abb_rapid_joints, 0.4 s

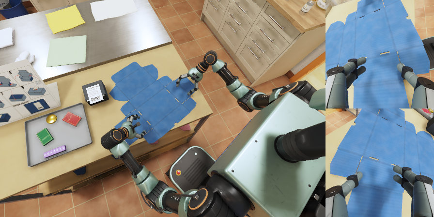R joints 12 19 102 59 -98 -3, 495 -184 938, 13 63 -77, 93 19 31, 69, tips 0 -48 146, 12 38 147, -12 39 146. L joints 14 15 100 56 -100 -4, 502 165 936, 11 -64 -76, -92 21 -32, 70, tips 0 48 146, 12 -38 147, -12 -40 147. Torso joints 760. Base. Camera 223 277 1780, 28 -30 -91, -69 -72 2
T_ROB_R: MoveAbsJ [12.0,19.3,102.1,59.4,-98.2,-2.5], vmax, fine, tool0;
T_ROB_R: g_MoveTo 68.7;
T_ROB_R: Set_thumb [0.0,-47.6,145.7];
T_ROB_R: Set_index [11.5,37.8,146.5];
T_ROB_R: Set_middle [-11.5,38.6,146.5];
T_ROB_L: MoveAbsJ [13.5,15.1,100.4,55.9,-99.7,-4.2], vmax, fine, tool0;
T_ROB_L: g_MoveTo 70.0;
T_ROB_L: Set_thumb [0.0,48.1,145.9];
T_ROB_L: Set_index [11.5,-38.1,146.6];
T_ROB_L: Set_middle [-11.5,-39.7,146.8];
Set_torso [759.9];
Set_base [0.0,0.0,0.0];

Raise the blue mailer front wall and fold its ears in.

T_ROB_R: MoveAbsJ [7.4,23.7,104.7,66.0,-94.5,-18.9], vmax, fine, tool0;
T_ROB_R: g_MoveTo 36.9;
T_ROB_R: Set_thumb [0.0,-30.8,145.8];
T_ROB_R: Set_index [11.5,20.0,146.6];
T_ROB_R: Set_middle [-11.5,20.3,146.5];
T_ROB_L: MoveAbsJ [9.9,19.8,101.8,63.5,-96.7,-21.4], vmax, fine, tool0;
T_ROB_L: g_MoveTo 39.8;
T_ROB_L: Set_thumb [0.0,32.9,146.0];
T_ROB_L: Set_index [11.5,-19.8,146.7];
T_ROB_L: Set_middle [-11.5,-21.0,146.9];
Set_base [0.0,-0.1,0.0];
